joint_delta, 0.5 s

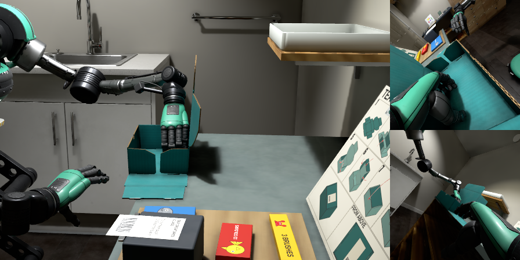R joints -16 38 19 102 127 -70 -93, 387 -271 801, 33 65 -68, 31 61 73, 90, tips 15 -6 124, 21 99 125, 4 99 126, -12 100 122, -28 100 105. L joints 61 17 -44 71 74 -82 -57, 564 26 817, 1 0 -100, 1 100 0, 58, tips 15 -10 125, 21 -82 125, 4 -84 125, -13 -84 121, -26 -83 111. Torso joints 206. Base. Camera 621 -1309 1245, 1 97 -26, 100 -1 1

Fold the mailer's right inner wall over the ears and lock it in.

R549369450370528496351501t500500500i500499500m500501500r500501500l500500500 L495495493481497503487499t498497499i501498500m501498501r500499500l498497499 B500500500
